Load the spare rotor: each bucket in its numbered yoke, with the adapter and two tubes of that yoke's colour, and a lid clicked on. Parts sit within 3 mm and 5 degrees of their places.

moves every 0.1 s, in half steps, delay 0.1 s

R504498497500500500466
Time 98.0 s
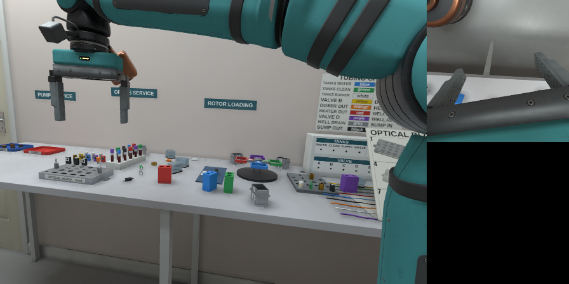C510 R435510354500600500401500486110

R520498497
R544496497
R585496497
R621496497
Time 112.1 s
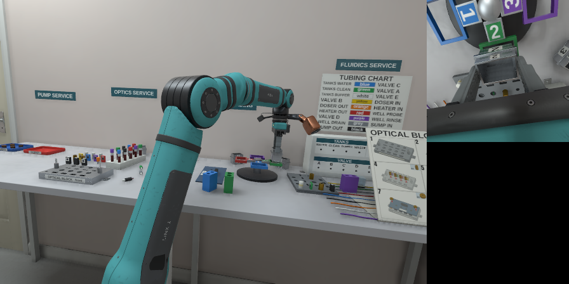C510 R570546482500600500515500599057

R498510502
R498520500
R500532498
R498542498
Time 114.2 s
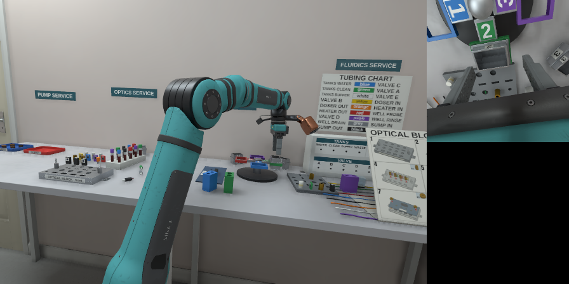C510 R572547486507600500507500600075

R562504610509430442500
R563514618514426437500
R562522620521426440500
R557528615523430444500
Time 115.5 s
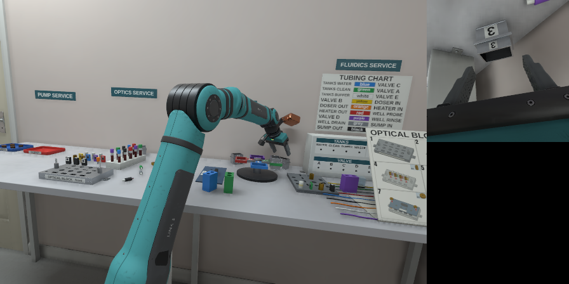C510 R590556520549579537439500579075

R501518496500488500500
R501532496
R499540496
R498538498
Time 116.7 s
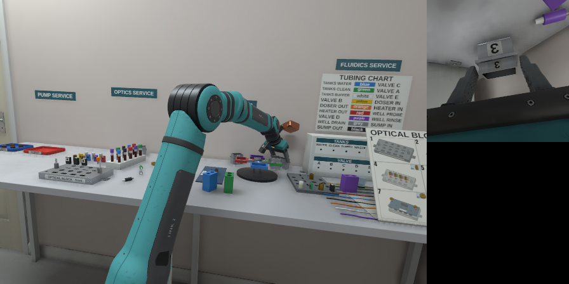C510 R590565520547579540435500576058

hold
R498492498
R498474498
R497446496502498500500
R489410494502488500500
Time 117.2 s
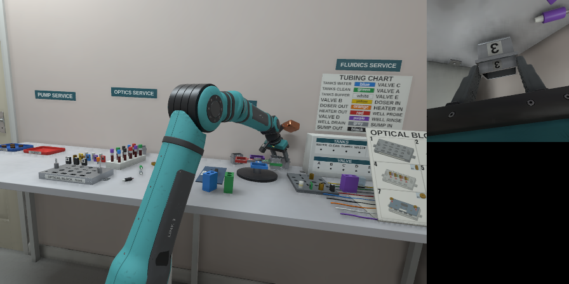C510 R590563520547579540435500576058

R476384488502476500500
R447380474500458500500
R416394459500446500500
R386426443500434500500
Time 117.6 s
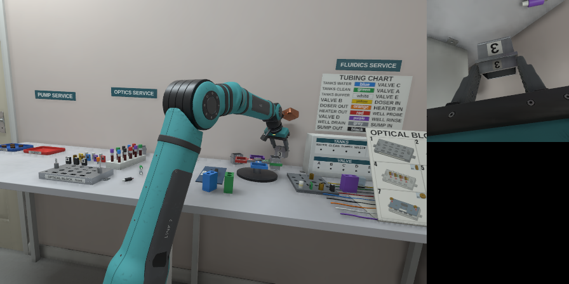C510 R585547518540579546425500566058

R365454430502428500500
R361480427502430500500
R367498428502438502500
R396516442500454502500
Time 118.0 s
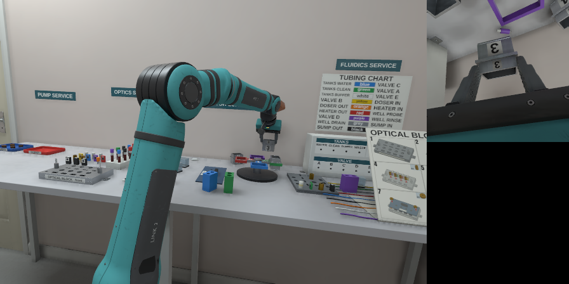C510 R565539508521579558406501533058

R427528459500468502500
R460526476
hold
hold
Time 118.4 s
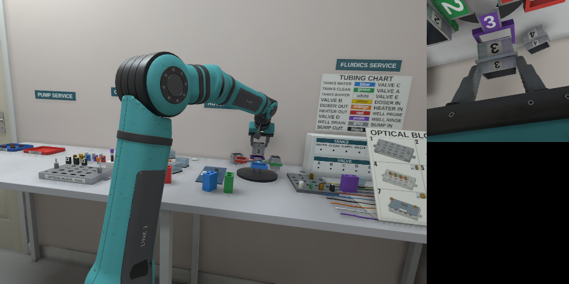C510 R554543502510579561401500516058

hold
R498498498
hold
R498506498
R500518498
R500534498
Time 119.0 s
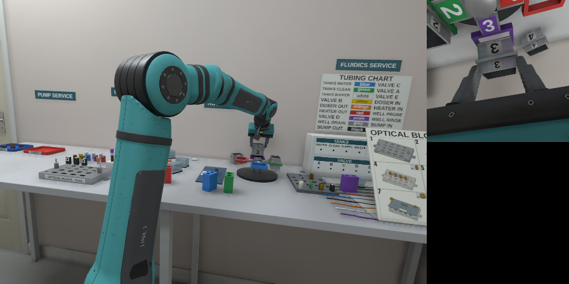C510 R553544501509579561401500515058

R500544498
R498546498
R498538498
R497526496
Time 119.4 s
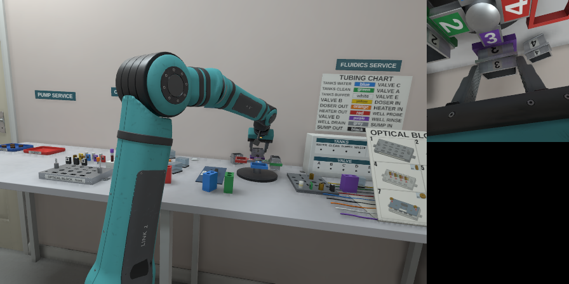C510 R553551501509579561401500515058

hold
hold
hold
hold
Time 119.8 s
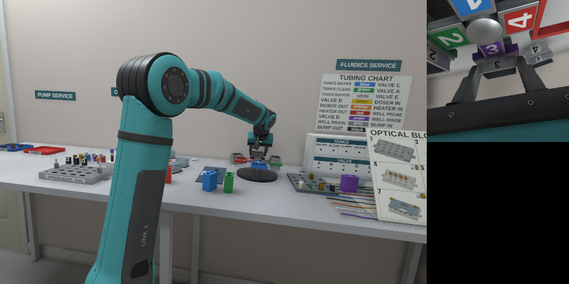C510 R553554501509579561401500515058

R500498498500500500518
hold
hold
hold
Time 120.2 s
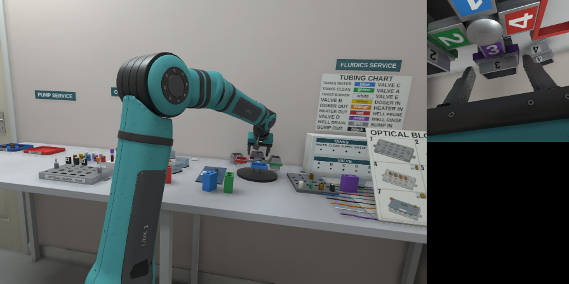C510 R553555501509579561401500515076

R498484498
R498460498500498500500
R482436501498494500500
R457422507496484501500
R415430515492474501500
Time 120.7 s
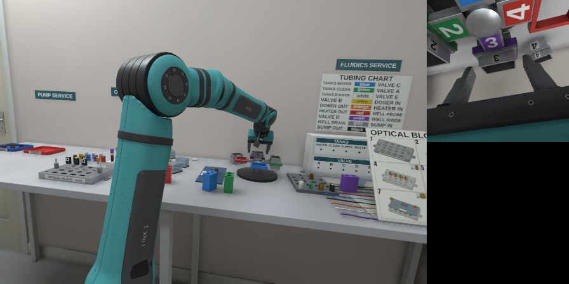C510 R553550501509579561401500514076

R376448524488462500500
R347468528484452501500
R331482531482442499500
R325486530481436497500
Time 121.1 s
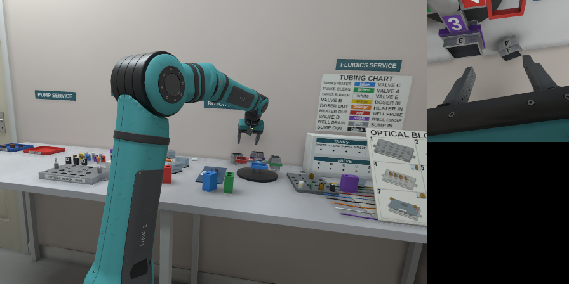C510 R536541505498583556400500496076

R325488530479430495500
R324490528479426493500
R324490528478424491500
R326490528478422489500
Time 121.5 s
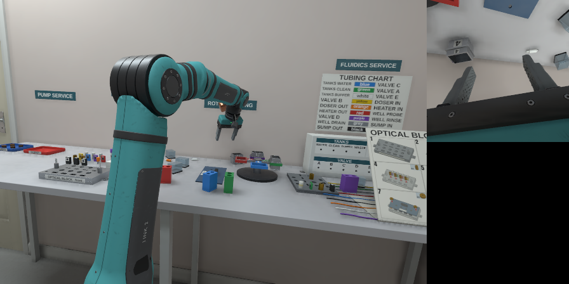C510 R512539509484588545406501465076

R326488528479420485500
R328488527481418483500
R330488527483416480500
R332490529487418480500
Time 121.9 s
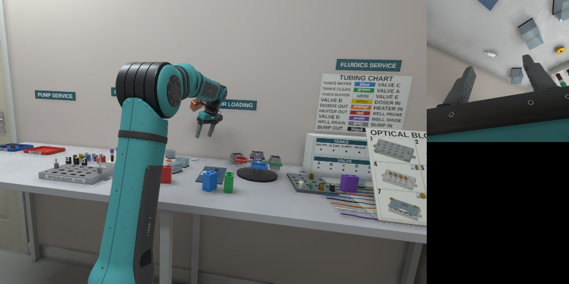C510 R481538515476595522434501425076

R335490530489420480500
R335490532491422479500
R333488533495426479500
R333488535497430478500
